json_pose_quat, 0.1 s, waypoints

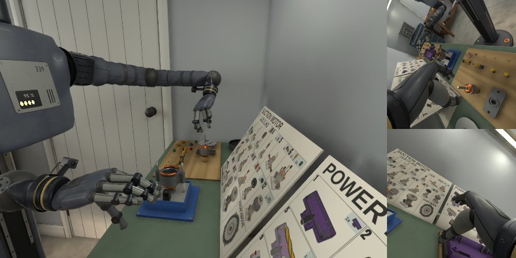R 414 -124 126, 76 11 -64, 65 -3 76, 96, tips 15 -12 123, 21 106 124, 4 106 125, -13 107 122, -28 104 102. L 508 358 155, 18 -10 -98, 51 86 0, 54, tips 15 -12 125, 24 -81 126, 6 -81 125, -10 -40 66, -21 -39 60. Base. Camera 561 -421 372, -12 95 -28, 99 12 -1
{"right": {"position": [0.414, -0.124, 0.126], "rotation": [0.257, 0.634, 0.647, 0.337], "gripper": 0.096, "thumb": [0.015, -0.012, 0.123], "index": [0.021, 0.106, 0.124], "middle": [0.004, 0.106, 0.125], "ring": [-0.013, 0.107, 0.122], "little": [-0.028, 0.104, 0.102]}, "left": {"position": [0.508, 0.358, 0.155], "rotation": [0.100, 0.263, 0.959, -0.027], "gripper": 0.054, "thumb": [0.015, -0.012, 0.125], "index": [0.024, -0.081, 0.126], "middle": [0.006, -0.081, 0.125], "ring": [-0.010, -0.040, 0.066], "little": [-0.021, -0.039, 0.060]}, "base": [0.000, 0.000, 0.000]}

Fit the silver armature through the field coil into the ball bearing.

{"left": {"gripper": 0.028, "thumb": [0.015, -0.025, 0.125], "index": [0.024, -0.065, 0.126], "middle": [0.006, -0.066, 0.125], "ring": [-0.010, -0.040, 0.065]}, "base": [0.000, 0.000, -0.001]}
